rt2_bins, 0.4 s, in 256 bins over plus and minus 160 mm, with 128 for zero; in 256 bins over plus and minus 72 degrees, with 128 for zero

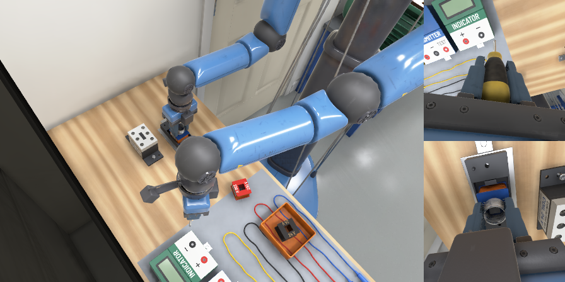R 394 -313 61, 0 0 -100, 96 -27 0, 32. L 631 -92 227, 0 0 -100, -73 -68 0, 30. Base. Camera 849 37 911, -48 -24 -85, -57 81 9

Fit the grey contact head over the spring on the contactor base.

0 128 128 126 128 128 128 59 128 128 128 128 128 128 254 128 128 128
